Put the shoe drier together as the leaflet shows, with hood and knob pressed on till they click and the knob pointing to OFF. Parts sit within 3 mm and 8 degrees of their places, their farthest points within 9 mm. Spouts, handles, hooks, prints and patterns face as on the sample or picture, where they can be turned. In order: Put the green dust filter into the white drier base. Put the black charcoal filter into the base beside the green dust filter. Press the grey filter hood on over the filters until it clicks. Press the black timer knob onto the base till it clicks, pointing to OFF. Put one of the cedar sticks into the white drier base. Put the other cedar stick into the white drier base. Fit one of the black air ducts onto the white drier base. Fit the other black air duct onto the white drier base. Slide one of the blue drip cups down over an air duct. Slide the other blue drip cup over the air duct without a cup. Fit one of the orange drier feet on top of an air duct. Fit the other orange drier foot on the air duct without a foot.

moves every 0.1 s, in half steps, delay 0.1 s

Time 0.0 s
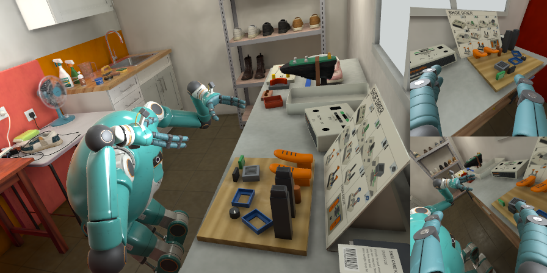C527 R449595461559537571563534430126t500425646i512574647m488574647e408638383 L500620536558530424420503440126t500575645i512426647m488426647e464662625

hold
R500496500 L500496500e497486514
R498486500e508490502 L500486500e490462531
R498474501e514478503 L498474500e488448532
R498464501e512468503 L498462500e488444524
R500454500500500498500e508458502 L500452500500500498500e489438518
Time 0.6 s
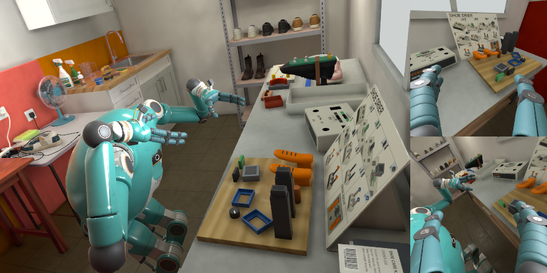C527 R448592461559537571563534430126t500425646i512574647m488574647e409635383 L500617536558530424420503440126t500575645i512426647m488426647e462655629

R498446500e508448502 L500442500e494432515
R498444500e506444501 L498442500e495432511
R498446500e504446501 L498446500e493438511
R500452500e501452502 L500452500e489444510
R500456500e500458502 L500454502e487448509
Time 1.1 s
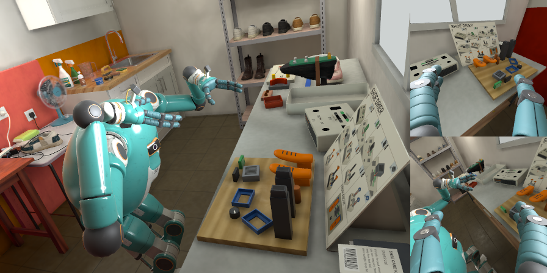C527 R448577461559537572563533430126t500425646i512574647m488574647e411622383 L500601536558530424420503440126t500575645i512426647m488426647e461637633

R498456500499500498500e499458504 L498454501500500498500e486448507
R498456500e499458504 L498456500e484450506
R498456501e497460505 L500456500e482448506
R498456500e495458505 L500454500e480446507
R498454500e495458505 L498452500e480442507
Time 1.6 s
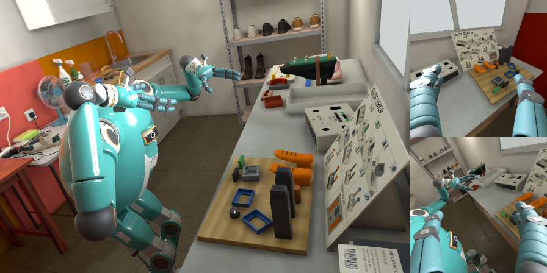C527 R447564461560536572564532430126t500425646i512574647m488574647e411610384 L500588536559529424420504440126t500575645i512426647m488426647e457623635

R500454500e492458506 L498452500e478442507
R500456500e490460508 L500458500500500500500e473444508
R502462500e487466509 L502464500e469448507
R504474501e485476511 L502476500500500502500e466456506
R506486500501502502500e485488511 L504490499e470468503
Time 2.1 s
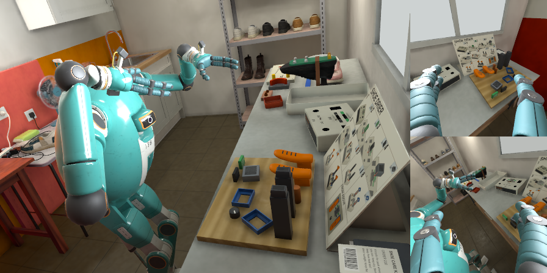C527 R447553461560536572564532430126t500425646i512574647m488574647e408599386 L499577536559529424420504440126t500575645i512426647m488426647e450607636

R509498498501502504500e492496506 L506504500501500504500e483486502
R506504500 L504508499e496498501
Le501500502
hold
hold
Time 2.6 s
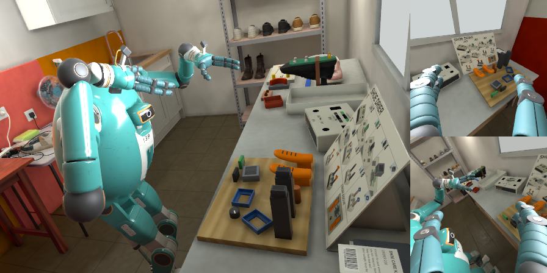C527 R449553461559538571563534430126t500425646i512574647m488574647e406598388 L501578536558531424420502440126t500575645i512426647m488426647e446603637

hold
B501501495
B504502484
B508503471
B511505460
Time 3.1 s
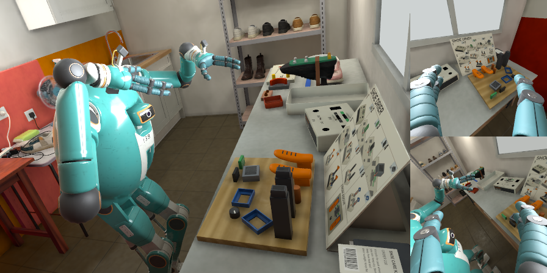C527 R448552459562537569561534428126t500425646i512574647m488574647e404598388 L501577533555531423418503442126t500575645i512426647m488426647e449603636

B513506449
B515507440
B517508433
B519508427
B520508424
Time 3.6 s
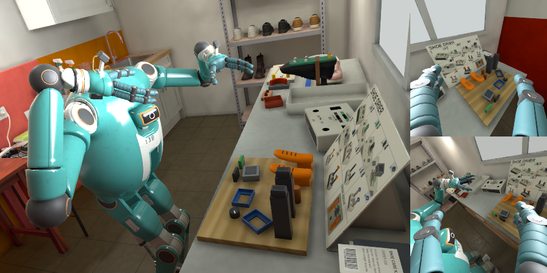C527 R441552449575537555544534417126t500425646i512574647m488574647e385598388 L509577509538531413408503461126t500575645i512426647m488426647e478603622

B521509422
B520509423
B520508425
B518508430
B516507437
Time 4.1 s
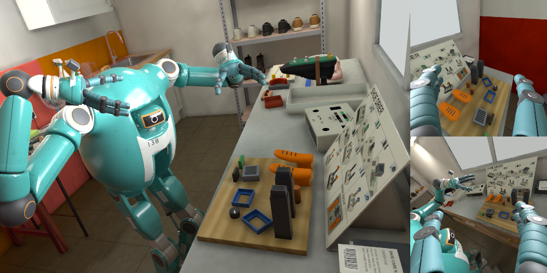C527 R429552437587537531518534408126t500425646i512574647m488574647e358598395 L511577476511531406401503489126t500575645i512426647m488426647e513603593

B514506446
B512505456
B509504467
B505503478
hold
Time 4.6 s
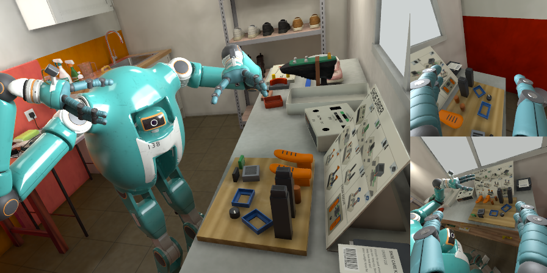C527 R420552432591537516502534406126t500425646i512574647m488574647e341598403 L508577456495531405400503506126t500575645i512426647m488426647e532603569

hold
hold
hold
hold
R500500500
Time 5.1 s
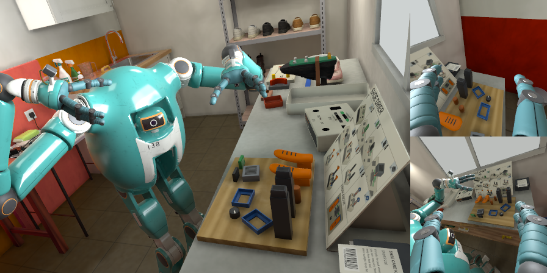C527 R419552432591537515502534406126t500425646i512574647m488574647e340598404 L508577455494531405400503507126t500575645i512426647m488426647e533603567

hold
hold
hold
L498510501503498503500t500497500i500504500m500504500
L495522503509496506500t500488500i500512500m500512500
L491538502516492510500t500488500i500512500m500512500
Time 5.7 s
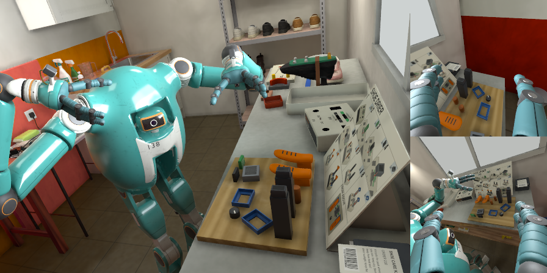C527 R419552432592537515502534406126t500425646i512574647m488574647e340598404 L507578455495532405400502506126t500574646i512427647m488427647e533603567

L487548503521490514500t500490500i500511500m500511500
L484556504525488517500t500493500i500511500m500511500
L484560504527486517500t500494500i500511500m500511500
L486562505529486518500t500494500i500511500m500511500
L486564507529486518500t500494500i500511500m500511500
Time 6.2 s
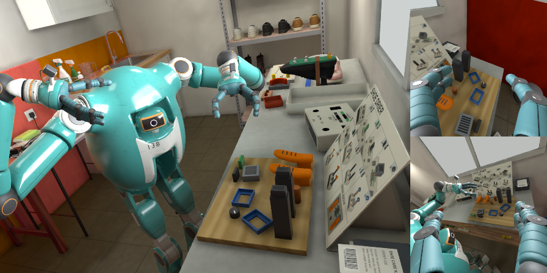C527 R419552432592537515502534406126t500425646i512574647m488574647e340598404 L504591457498549413401489496095t500559646i512446647m488446647e533603564

L487564511529484518500t500493500i500511500m500511500
L488562515527482515500t500492500i500511500m500511500
L488558522528480513500t500491500i500505500m500505500
L491556527526478511500t500491500i500505500m500505500
L495554530527478509500t500491500
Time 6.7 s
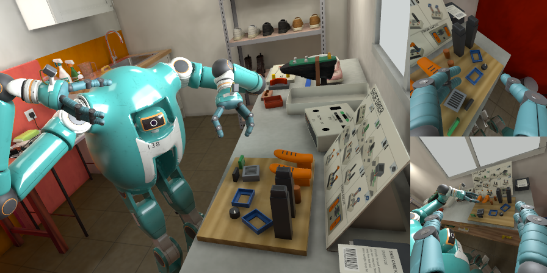C527 R419552432591537515502534406126t500425646i512574647m488574647e340598404 L501609461502570428406478475070t500548646i512461647m488461647e532604559

L496552534525476506500t500492500
L497548538526474504500t500495499i500507499m500507499
L498546541524474504500i500501500m500501500
L498544541522474502500
L500544541523472500500e506484491
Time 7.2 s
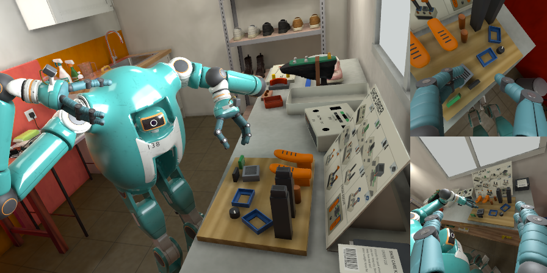C527 R419552432592537515502534406126t500425646i512574647m488574647e340598404 L500623471512585448416481450054t500538645i512466646m488466646e532606556

L500540539521472497500e513462491
L502538540520470495500e513458489
L503536538518470494500e508468484
L503536538518470494500e505476479
L502530532517474492500e504480476
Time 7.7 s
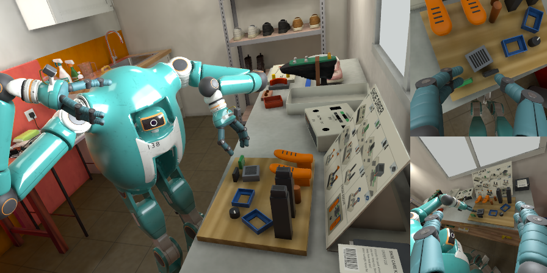C527 R419552432592537515502534406126t500425646i512574647m488574647e340598404 L501634482526592470432495427056t500538645i512464647m488464647e534599553

L504524526513478491500e502480476
L501516519508484494500e502484482
L501512513507488498500e501490488
L500504506e500492494
hold
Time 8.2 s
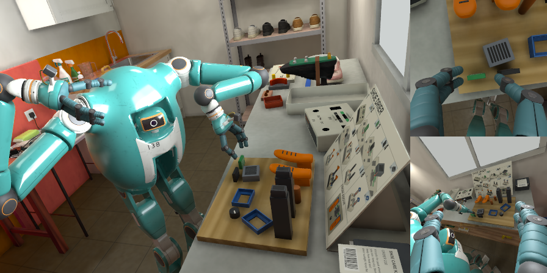C527 R419552432591537515502534406126t500425646i512574647m488574647e340598404 L502640489536592485447507415056t500538645i512464647m488464647e535594548

L500502500500500500500
hold
hold
hold
L501512502e503492503
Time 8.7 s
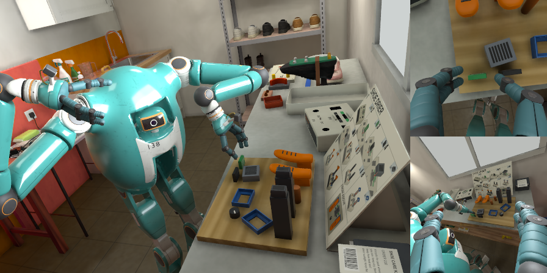C527 R419552432592537515502534406126t500425646i512574647m488574647e340598404 L502640490536592486448508415056t500538645i512464647m488464647e535594548

L503526505502500500500i500501500m500501500e505484503
L503532503t500496500i500504499m500504499e503482503
L504532501t500498501i500501500m500501500e501484502
L504530501t500494499i500505499m500505499e501496502
L502526500t500499500i500499500m500499500e500508502
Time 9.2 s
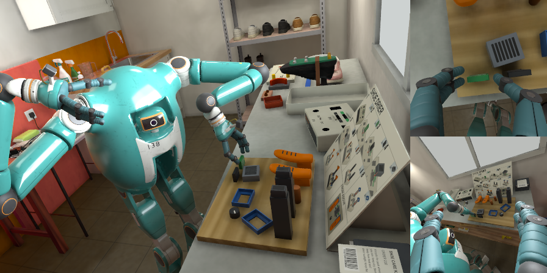C527 R419552432592537515502534406126t500425646i512574647m488574647e340598404 L502647490536592487448508415052t500535645i512467646m488467646e536591549

L502514499t500501500i500499500m500499500
hold
hold
Lt500496500i500504500m500504500
Lt500495500i500505500m500505500
Lt500495500
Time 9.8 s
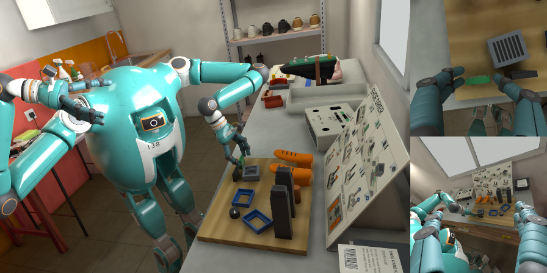C527 R419552432592537515502534406126t500425646i512574647m488574647e340598404 L503650490536592487448508415048t500533645i512468646m488468646e536592549

Lt500498500i500501500m500501500
Lt500492498i500506499m500506499
Lt500497500i500503500m500503500
Lt500493498i500505499m500506499
Lt500486496i500510498m500513497
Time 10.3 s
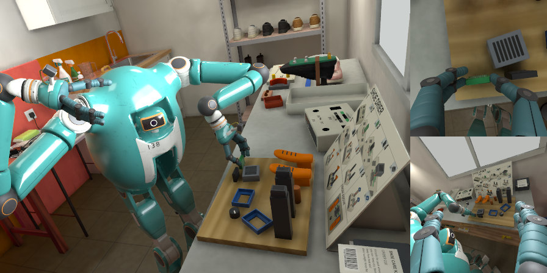C527 R419552432592537515502534406126t500425646i512574647m488574647e340598404 L503650490536592487448508415039t500528645i512473646m488471646e536592549

L500498500t500482494i500512497m500515496
L500486500t500487496i500507498m500514496
L500472500t500491498i500502500m500513497
L498460501t500495499i500497501m500511498
L503456503t500498500i500495502m500509499
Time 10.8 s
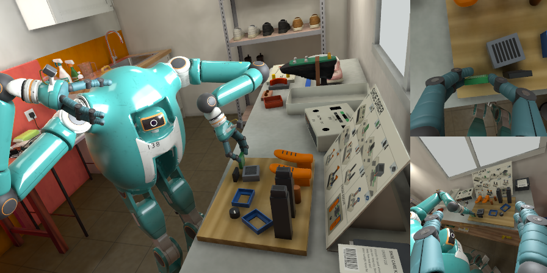C527 R419552432592537515502534406126t500425646i512574647m488574647e340598404 L503646490536592487448508415031t500525644i512483644m488469647e536590549

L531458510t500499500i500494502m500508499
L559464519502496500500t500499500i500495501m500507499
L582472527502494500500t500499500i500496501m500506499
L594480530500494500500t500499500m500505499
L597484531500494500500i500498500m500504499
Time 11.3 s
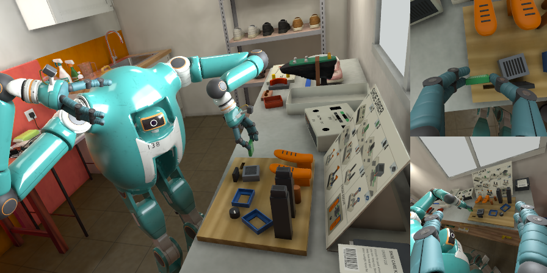C527 R419552432592537515502534406126t500425646i512574647m488574647e340598404 L516636495536593489450509414037t500528645i512476646m488471647e538580560

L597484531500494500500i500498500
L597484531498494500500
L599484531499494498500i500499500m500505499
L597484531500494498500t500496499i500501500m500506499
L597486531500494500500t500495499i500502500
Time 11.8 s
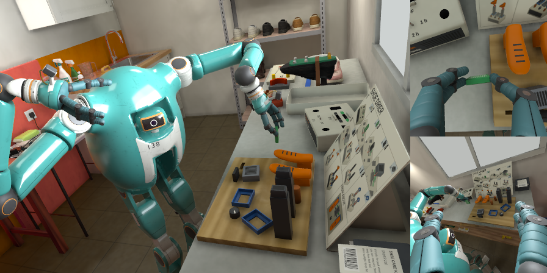C527 R419552432592537515502534406126t500425646i512574647m488574647e340598404 L543632503537592490455508411038t500528646i512474646m488471647e535571580

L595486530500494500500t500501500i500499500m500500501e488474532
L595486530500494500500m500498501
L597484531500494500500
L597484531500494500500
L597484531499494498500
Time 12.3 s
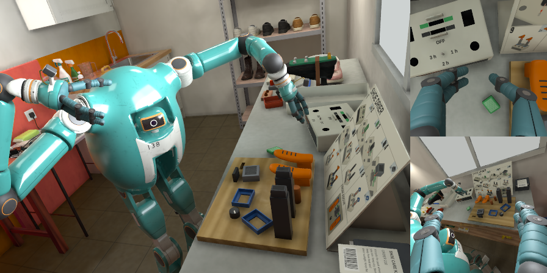C527 R419552432592537515502534406126t500425646i512574647m488574647e340598404 L569628511537593492460508409036t500527645i512474646m488474647e532566588

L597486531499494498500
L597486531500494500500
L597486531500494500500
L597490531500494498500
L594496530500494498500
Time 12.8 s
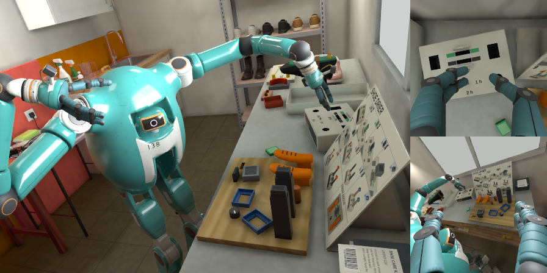C527 R419552432592537515502534406126t500425646i512574647m488574647e340598404 L596625520538593494466508406037t500528645i512474646m488474647e533567586

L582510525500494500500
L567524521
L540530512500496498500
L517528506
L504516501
